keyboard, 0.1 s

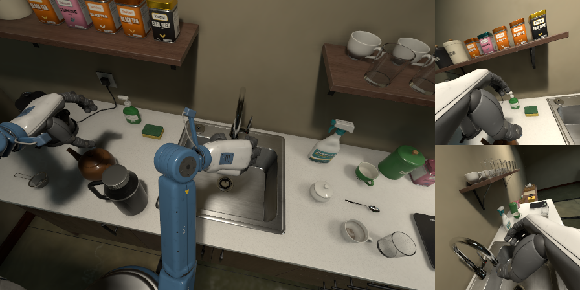R 89 557 436, 14 62 77, 98 0 -18, 66, tips 21 23 176, 30 110 178, 5 110 178, -18 110 173, -39 113 155. L -371 515 437, 31 87 39, 20 35 -92, 98, tips 21 -7 177, 33 -126 178, 9 -126 178, -14 -57 94, -30 -55 85. Camera 1775, 5 81 59, 100 -6 0

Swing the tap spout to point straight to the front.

esc
